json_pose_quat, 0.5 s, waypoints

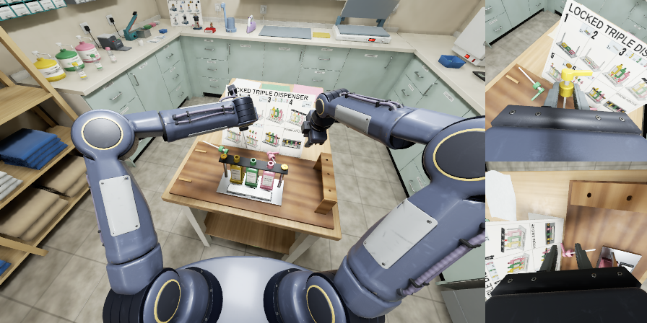R 557 -246 205, 36 -4 -93, -93 2 -36, 34. L 629 18 238, 73 6 -68, 22 -96 16, 26. Base. Camera 50 0 673, 64 1 -77, 1 -100 0
{"right": {"position": [0.557, -0.246, 0.205], "rotation": [0.118, -0.686, 0.704, -0.141], "gripper": 0.034}, "left": {"position": [0.629, 0.018, 0.238], "rotation": [0.028, 0.907, 0.133, 0.398], "gripper": 0.026}, "base": [0.000, 0.000, 0.000]}

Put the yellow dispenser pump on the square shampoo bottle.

{"right": {"position": [0.557, -0.246, 0.204]}, "left": {"position": [0.526, 0.025, 0.293], "rotation": [-0.015, 0.774, 0.049, 0.631], "gripper": 0.000}}
